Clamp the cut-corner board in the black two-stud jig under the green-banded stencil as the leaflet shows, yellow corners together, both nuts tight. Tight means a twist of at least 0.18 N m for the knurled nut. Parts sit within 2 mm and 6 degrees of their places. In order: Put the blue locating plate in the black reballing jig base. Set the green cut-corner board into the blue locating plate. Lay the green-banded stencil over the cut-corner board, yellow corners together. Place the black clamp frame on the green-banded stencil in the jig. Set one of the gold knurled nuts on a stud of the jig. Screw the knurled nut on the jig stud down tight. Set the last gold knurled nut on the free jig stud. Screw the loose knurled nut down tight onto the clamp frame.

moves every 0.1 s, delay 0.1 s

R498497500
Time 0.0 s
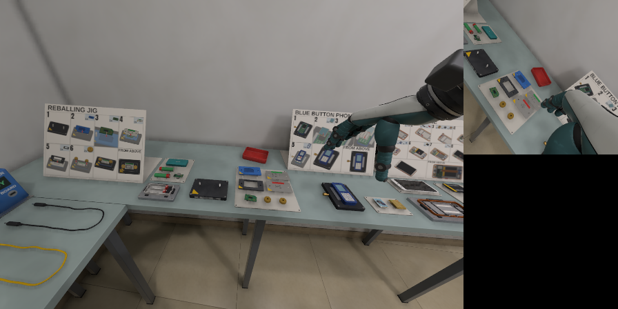C532 R566541319500600500469500595096t515488623i521606624m504606625r487607622l472604602e622537249

B495501504
B482502514
R498496497 B466503527
B455504535
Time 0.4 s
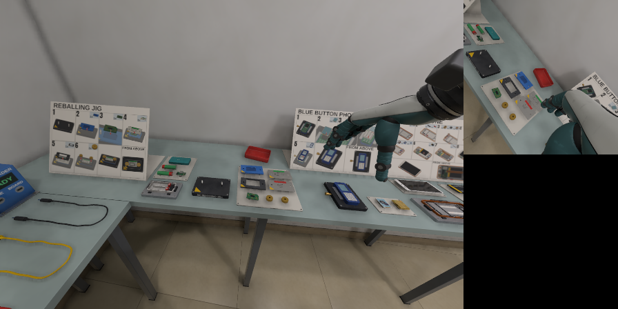C532 R566541318500600499469501595096t515488623i521606624m504606625r487607622l472604602e623536247

B454504535
B463503528
B480502516
hold
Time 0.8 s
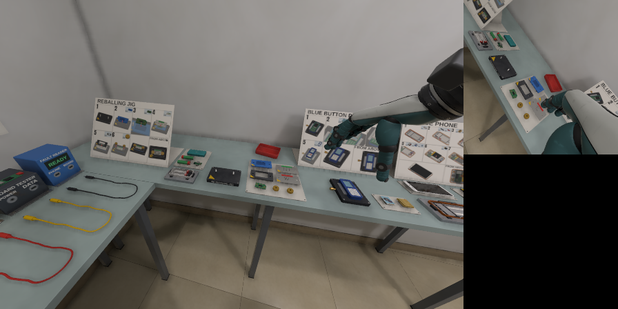C531 R566540319500600501469499595096t515488623i521606624m504606625r487607622l472604602e622537252

hold
hold
hold
hold
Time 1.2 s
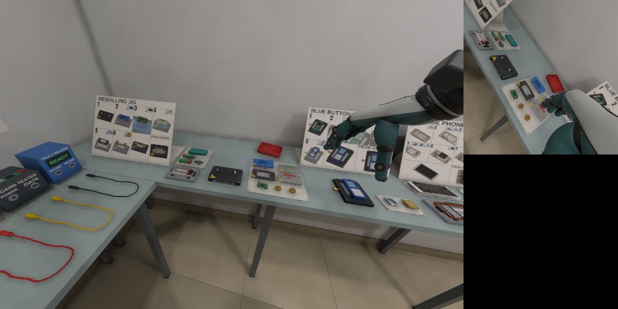C532 R566541319500600499469500595096t515488623i521606624m504606625r487607622l472604602e623537248

hold
hold
hold
hold
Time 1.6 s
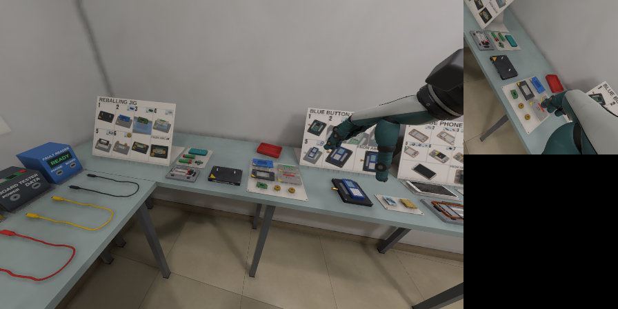C532 R566541319500600500469500595096t515488623i521606624m504606625r487607622l472604602e622537249

Ri498500500m500487500r500495501
Ri496500500m500461491r500472499l501485506
Ri495500500m501444468r501440477l505454502
Rm502454454r502442452l507437477
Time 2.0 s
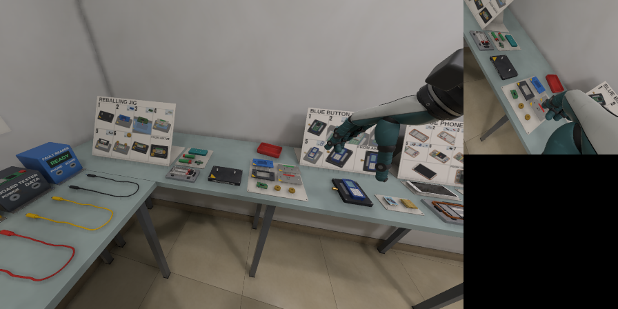C532 R566541319500600500469500595083t515488623i517606624m504566614r485573619l473584609e622537249

Ri498500500m502478460r505467448l506454454
Rr502493468l504483460
Rr500500489l500499479
Rr500500497l501500496
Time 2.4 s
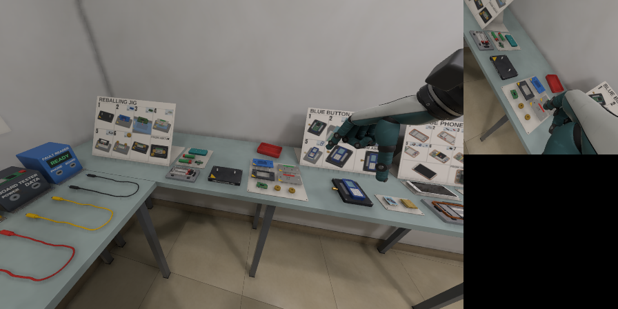C532 R566541319500600500469500595072t515488623i515605624m506544575r490540568l478539564e622537249

Rr500500499l501500498
R498496501501500501500l501500498
R499494505502500502500
R499492512503500504500
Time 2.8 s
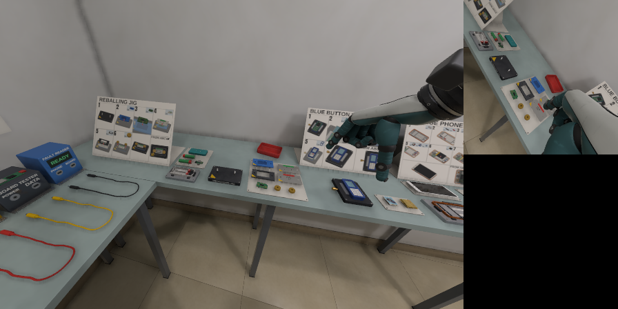C531 R566540319499600501469499595072t515488623i515606624m506544574r490540566l479538561e623538250

R502489518504501505500l500501499
R502487522505501507500
R504486527506502509500e498516519
R505486532506502511500e496526527
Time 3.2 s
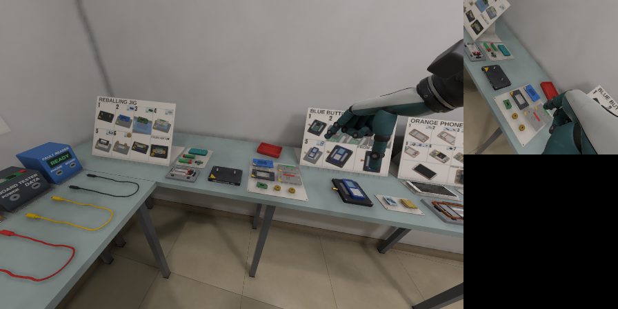C532 R567537326491599506471492595072t515488623i515606624m506544574r490540566l479539560e622541254

R507487538507503513500e493529533
R509489542507504513500e491528532
R510493545506505514500e488530534
R511496548505505514500e485531535
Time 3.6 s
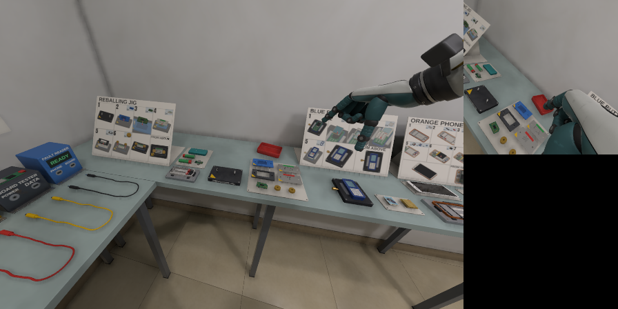C532 R571533344472595516479478595072t515488623i515606624m506544574r490540566l479539560e619554268

R511503551504506515500e481531535
R510509553503507514500
R508517554501508514500
R505523554500508513500
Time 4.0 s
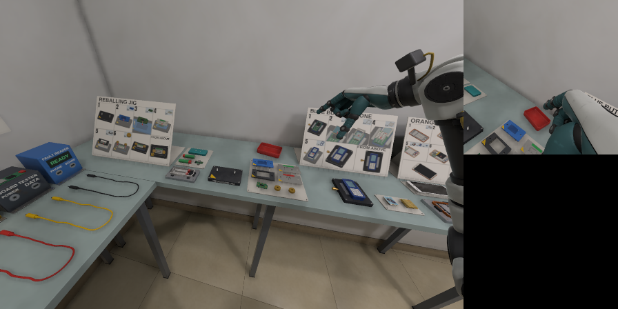C532 R574537365455587522492472596072t515488623i515606624m506544574r490540566l479539560e609566283

R501531552498508512500
R496537550497507511500
R490542546495507509500
R485545543494506507500
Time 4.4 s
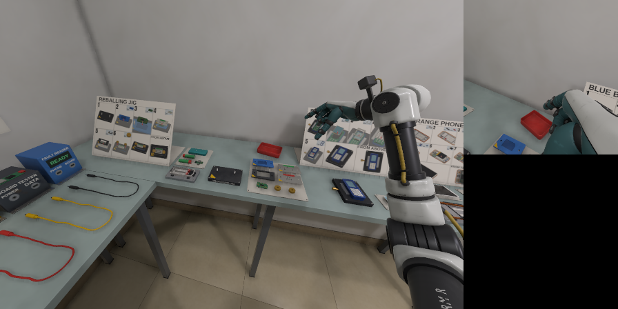C532 R574549383445580523504475597072t515488623i515606624m506544574r490540566l479539560e600575292

R480548538493505506500
R476548534493504505500
R473546528492504503500
R472542522493503502500
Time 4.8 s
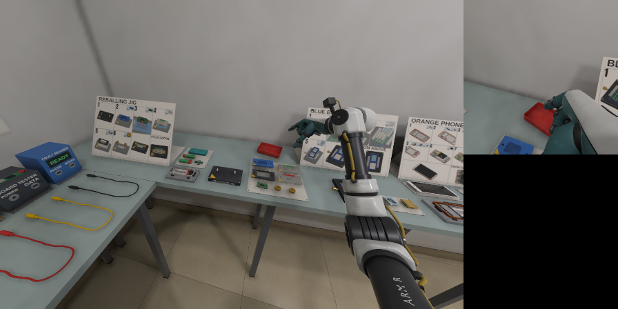C532 R566568398440578518511485598072t515488623i515606624m506544574r490540566l479539560e586583300

R472539517493502501500
R474535513494501500500
R476528510495501500500
R480521506496501500500
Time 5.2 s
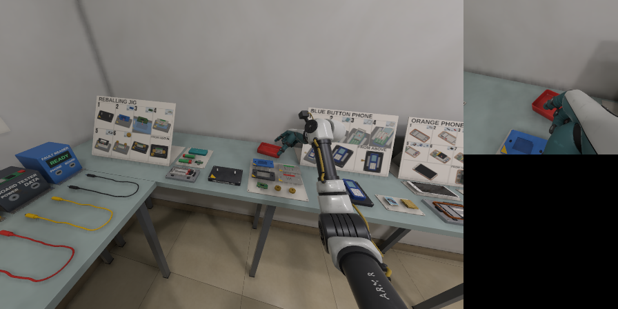C532 R555583405439578512513495599072t515488623i515606624m506544574r490540566l479539560e573588305

R485515503497500500500
R491508501
hold
R499499499
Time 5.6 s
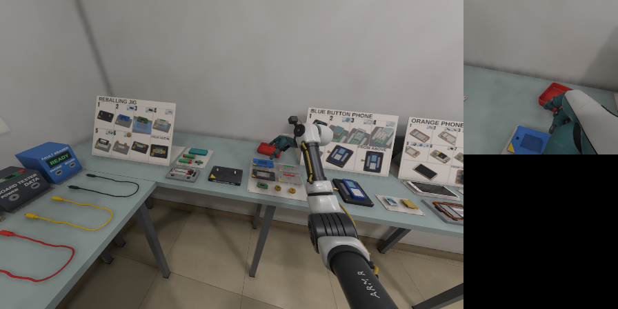C532 R550590406439579509513499599072t515488623i515606624m506544574r490540566l479539560e567590306

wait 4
R499496497
hold
R499496497
hold
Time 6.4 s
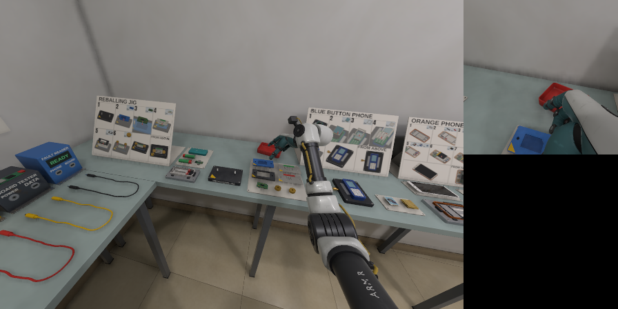C532 R550589406439579509513499599072t515488623i515606624m506544574r490540566l479539560e567590306

hold
hold
R498508502499501498500t500511501i500489501
R496519505499501497500
R493528508499501497500t500514501i500487501
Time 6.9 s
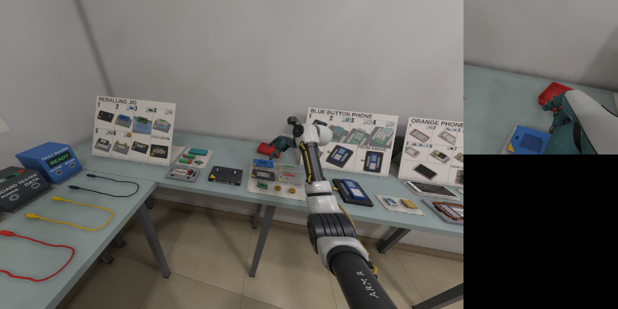C532 R550591407440580509514499599062t515494624i515598625m506544574r490540566l479539560e567590306

R493529509500501496500t500504501i500495501
R494524507t500519500i500480500m500500498r500501498l500500498
R496517504500500498500t500504500i500496500m499500500r500501500l500499500
R498508502t500500499m500500501r500500501l500500501
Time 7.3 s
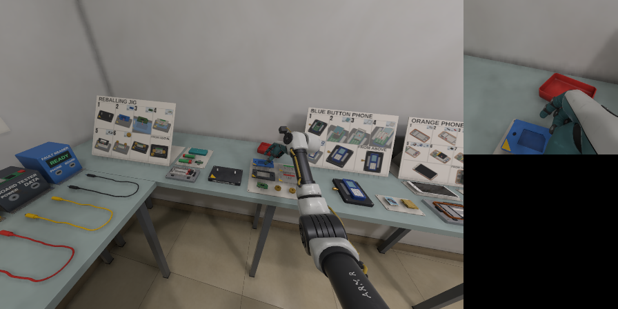C532 R548602410443582509515499599038t515509625i515582626m506544573r490541565l479539559e562592306

Rt500495499m500500501r500500501l500500501
R499498499
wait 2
R499499498
R499501498
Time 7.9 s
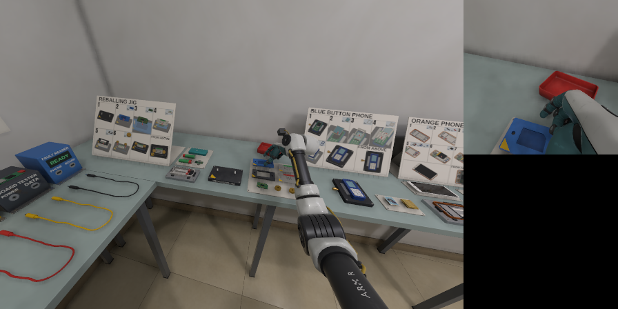C532 R548604411444582509515499599044t515506624i515587626m506544574r490541566l478539560e561593307

R499503499
R499504499
R499504499
R499504498
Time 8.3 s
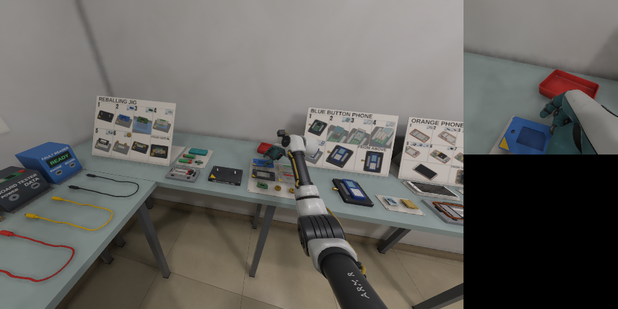C532 R547606411444582509515499599044t515506624i515587626m506544574r490541566l478539560e561593306

R499503498
R499504498
R499504498
R500504498
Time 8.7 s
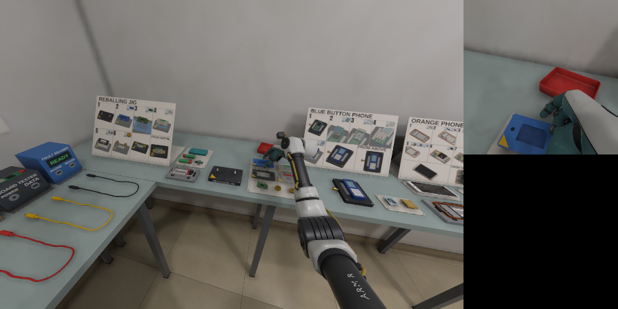C532 R547608411444582509515499599044t515506624i515587626m506544574r490541566l478539560e561594306

R500502499
hold
hold
R499498498
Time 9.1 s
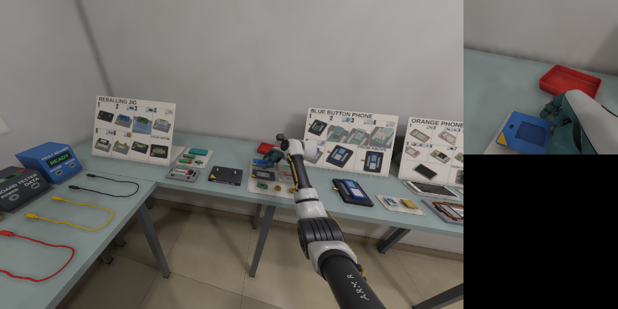C532 R547610411444582509515499599044t515506624i515587626m506544574r490541566l478539560e561595305

hold
Rt500507500i500495500
Ri500490500
Rt500506500i500496500
Rt500500501
Rt500507500i500494499m500500499r500500499
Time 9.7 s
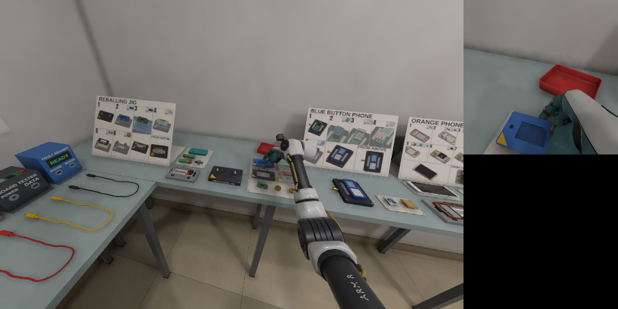C532 R547610411444582509515499599037t515511624i515582626m506544574r490541566l478539560e561595305

Rt501515499i501485499m500500497r500500497l501500497
Rt501521497i501480497
Rm500500497r500500497
Rt501522496i502479496m500500497r500500497l501500497
Rm500500497
